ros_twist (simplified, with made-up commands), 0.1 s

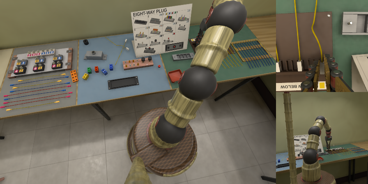R 459 -599 54, 0 0 -100, 31 95 0, 9. Base. Camera 29 156 737, 37 -20 -91, -47 -88 0

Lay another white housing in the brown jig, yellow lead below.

twist: {linear: {x: 0.001, y: -0.006, z: -0.048}, angular: {x: 0.00, y: 0.01, z: 0.07}}
gripper: {position: 0.007}
cmd_vel: {linear: {x: 0.000, y: 0.000}, angular: {z: 0.00}}
